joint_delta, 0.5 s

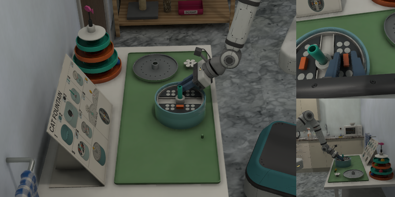R joints -59 46 115 52 -39 162, 464 466 90, 74 28 -62, 35 -94 0, 21. Torso joints 545. Camera -81 1809 1241, 35 -69 -64, -91 -42 -5

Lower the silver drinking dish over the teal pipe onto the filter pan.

R565442485707631197500
